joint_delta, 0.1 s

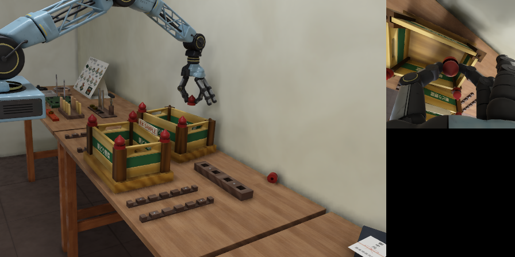R joints -9 57 0 62 -2 60 70, 921 123 260, 2 -3 -100, 50 -87 4, 29, tips 0 -28 175, 30 108 170, 0 24 178, -30 106 171. Torso joints 665. Base. Camera -96 -1284 648, 57 77 -30, 82 -57 7

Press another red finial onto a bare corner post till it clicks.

R463511498469503521534485t500517494i500498501m500473489r500498501 B500500500
